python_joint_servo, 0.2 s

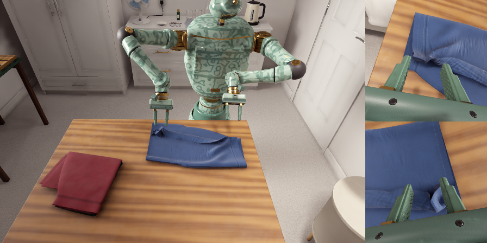R joints -46 127 33 121 -141 53 -108, 530 -299 101, 52 -1 -85, -4 -100 -1, 44. L joints 100 24 -109 127 65 -110 147, 499 64 123, 76 -2 -65, 0 -100 3, 50. Torso joints 257. Base. Camera 1425 -153 866, -77 -3 -64, -4 100 0
right.servo_j([-0.804, 2.217, 0.573, 2.118, -2.457, 0.917, -1.883])
right.gripper.move(0.044)
left.servo_j([1.739, 0.417, -1.900, 2.218, 1.132, -1.922, 2.573])
left.gripper.move(0.050)
torso.move(0.257)
base.move(0.000, 0.000, 0.000)

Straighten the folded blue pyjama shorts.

right.servo_j([-0.801, 2.289, 0.579, 2.018, -2.201, 0.892, -2.000])
right.gripper.move(0.041)
